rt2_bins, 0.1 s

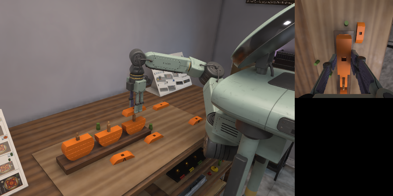R 658 42 178, 0 2 -100, -100 3 0, 37. Base. Camera -35 686 654, 63 -66 -41, -71 -71 6

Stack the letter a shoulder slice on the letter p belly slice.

0 128 128 120 128 128 128 195 128 128 128
